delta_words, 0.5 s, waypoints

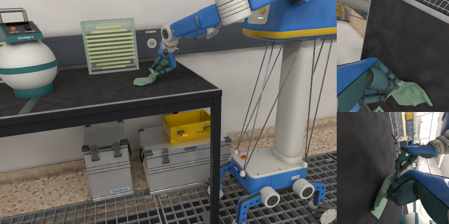R -92 284 1332, -64 77 -2, 3 0 -100, 0, tips 17 46 122, 23 55 125, 5 53 125. L -67 283 1220, -75 60 27, -65 -61 -44, 0, tips 10 -44 125, 22 -48 125, 3 -52 127. Base. Camera 1172, -2 37 93, 100 6 0

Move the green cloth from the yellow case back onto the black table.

R right 40 down 27 away 10 tipaway 0t501517492i497484493m500494497 L right 41 down 25 away 10 tipaway 0t508472487i496519491m502513493
